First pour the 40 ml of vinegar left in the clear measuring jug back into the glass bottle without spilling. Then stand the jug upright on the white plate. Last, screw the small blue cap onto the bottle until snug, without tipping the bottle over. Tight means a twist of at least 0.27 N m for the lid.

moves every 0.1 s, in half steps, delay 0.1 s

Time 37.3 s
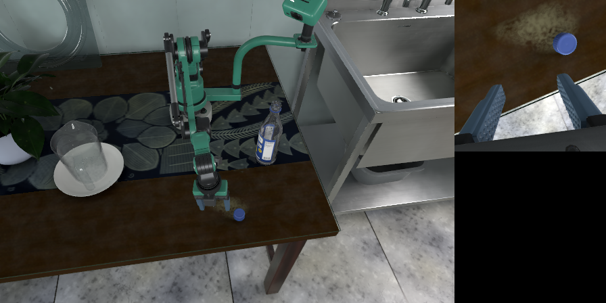C551 R496682348510600502600490501054

R573550520494442513500
R541544516497466508500
R518528508499484502500
R506508502500496500500
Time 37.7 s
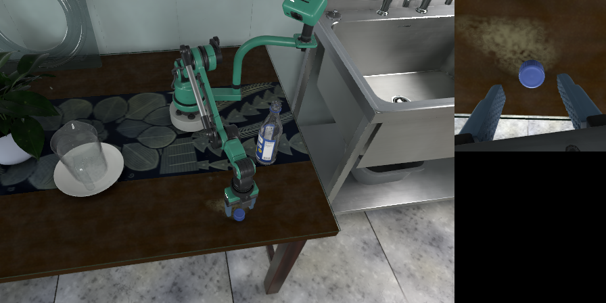C551 R510692352500600500593500538054

R500500500
hold
hold
hold
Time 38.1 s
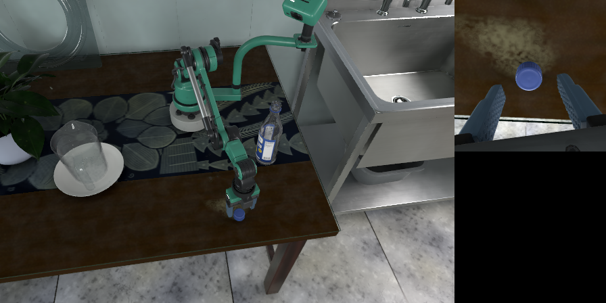C551 R510692352500600500592500539054

hold
hold
hold
hold
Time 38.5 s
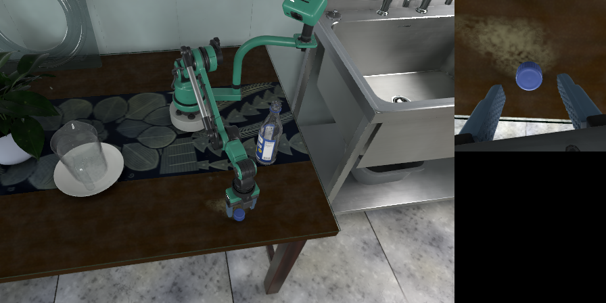C551 R510692352500600500592500538054

hold
R500512500
R500524500
R500530500
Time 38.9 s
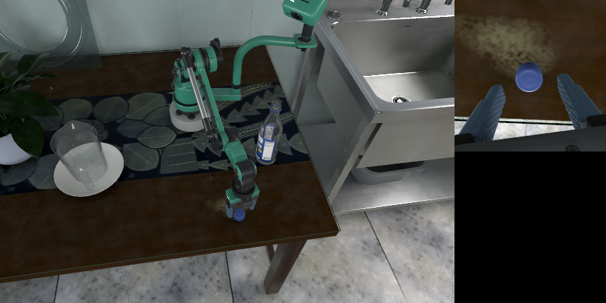C551 R510694352500600500592500538054

R498528499
R498522499
R500514500
R502508501
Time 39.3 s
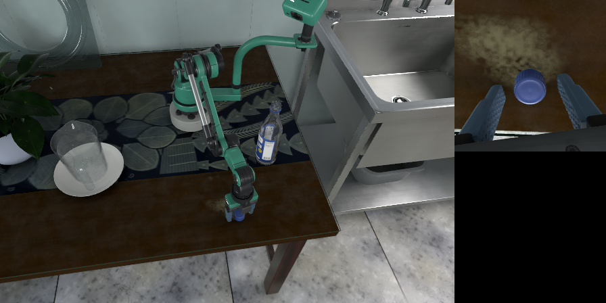C551 R510699352500600500592500538054

hold
R500500500
R500500500500500500460
R500500500500500500460
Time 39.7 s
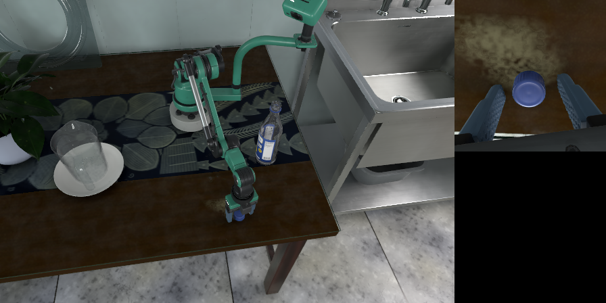C551 R510700352500600500592500538054

R500500500500500500460
hold
R500500500500500500460
R500500500500500500490
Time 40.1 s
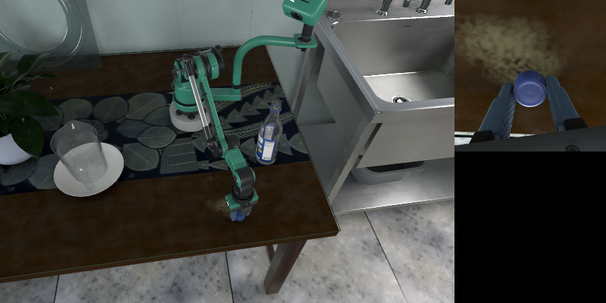C551 R510700352500600500592500538031

R500498500500500500490
R500488500500500500490
R500476500
R500474500
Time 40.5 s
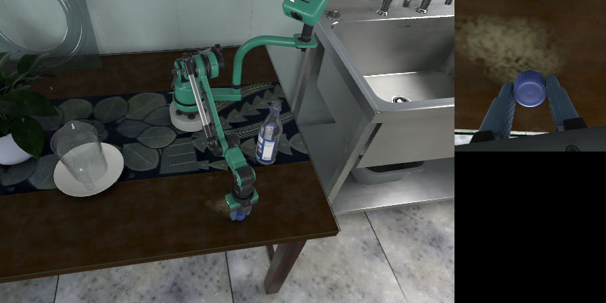C551 R510698352500600500592500538030

R500478500
R500486500
hold
hold
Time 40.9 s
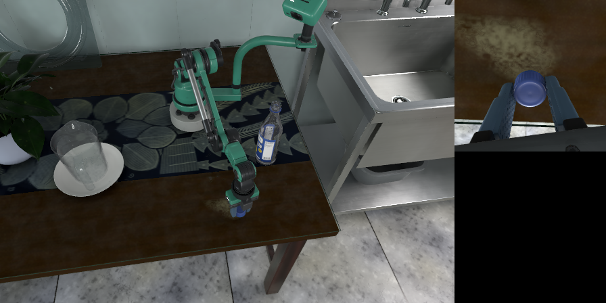C551 R510694352500600500592500538030

hold
hold
hold
hold
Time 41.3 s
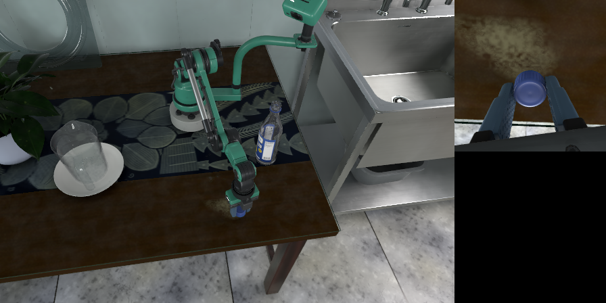C551 R510694352500600500592500538030

hold
hold
hold
hold
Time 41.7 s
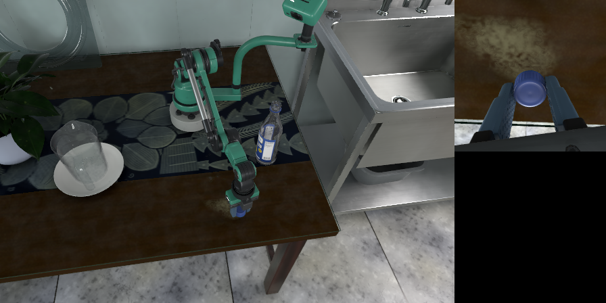C551 R510694352500600500592500538030

hold
R506472496500494500500
R513442494500482500500
R525418500500458500500
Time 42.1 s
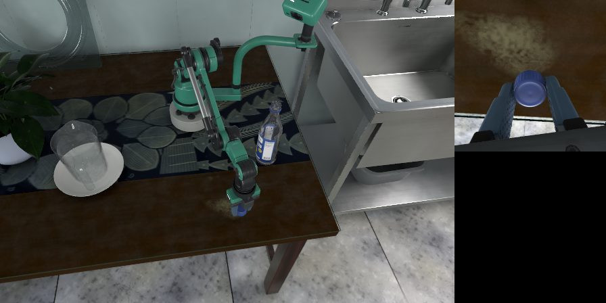C551 R511692352500600500592500540030

R537404510500436500500
R544400519500420500500
R546404528500412500500
R544412534501408498500
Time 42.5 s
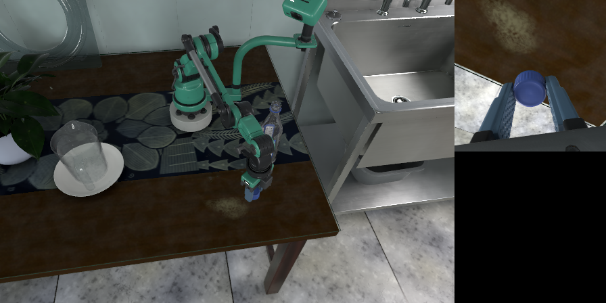C551 R519670354500600500562500579030

R542418539501406498500
R536428544500408500500
R533432547498408499500
R530436550500408500500
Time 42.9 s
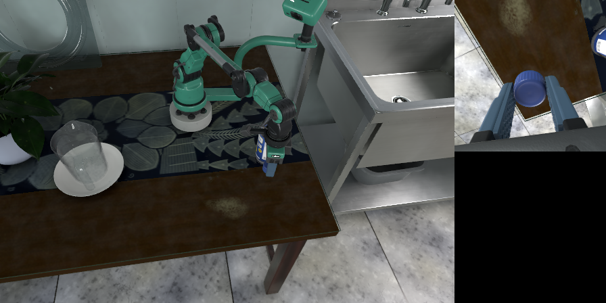C551 R527653362500600500499500600030

R525442551500410500500
R520448553500410500500
R519450557500408500500
R515454556500410500500
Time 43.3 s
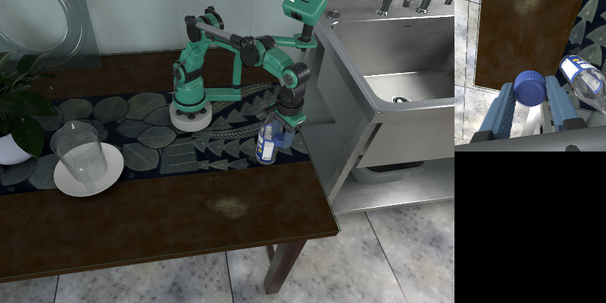C551 R532641373500600500438500578030

R513458557500408500500
R509464556502410501500
R508468558502408501500
R504476556500410500500
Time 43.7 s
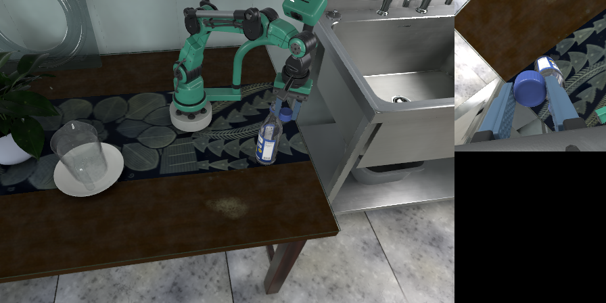C551 R535632385500600500403500523030

R502484558500408500500
R497498558500410500500
R494516555500414500500
R489536545500434500500
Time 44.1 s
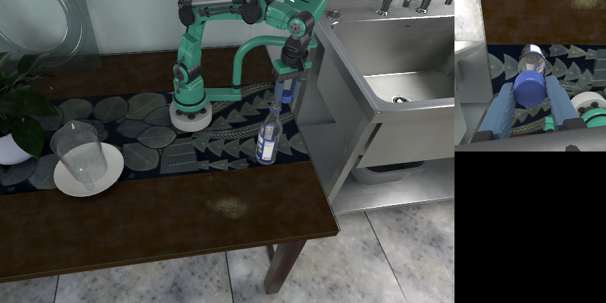C551 R535630398500600499409500458030

R487548532502460501500
R488542517502480501500
R493524508
R497510503
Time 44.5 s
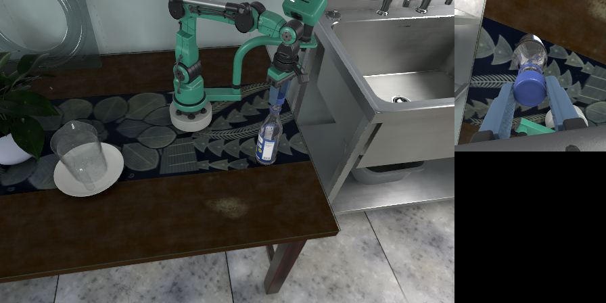C551 R532639404500600500424500435030

R500504500500500500500
hold
hold
hold
